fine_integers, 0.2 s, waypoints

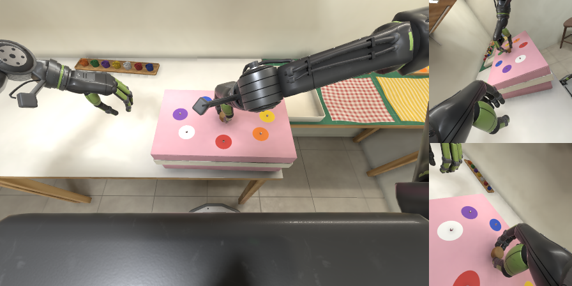R 400 -28 158, 1 0 -100, 95 33 1, 19, tips 15 29 124, 23 63 125, 6 63 125, -10 42 56, -22 42 51. L 422 285 155, 0 -14 -99, -34 93 -13, 25, tips 15 -27 125, 21 -66 125, 4 -67 125, -13 -67 122, -27 -69 109. Base. Head 0 62. Camera 87 2 568, 47 0 -88, 0 -100 0
40026,-2783,15764,18212,25541,106,1886,1485,2947,12390,2337,6325,12520,625,6341,12485,-1038,4214,5623,-2197,4170,5096,42249,28475,15484,5392,-30617,2158,2453,1525,-2698,12467,2099,-6649,12505,403,-6654,12504,-1277,-6656,12168,-2708,-6905,10881,0,0,0,-17,10804

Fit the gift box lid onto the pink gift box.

39947,-2772,15332,18203,25552,108,376,1820,5794,11258,2108,4823,12003,536,5032,11933,-1012,4199,5648,-2129,4086,5162,42246,28492,15514,5392,-30614,2170,2489,1515,-2703,12417,2113,-6668,12514,414,-6711,12504,-1258,-6699,12174,-2748,-6826,10957,-5,-11,-1,-22,10804
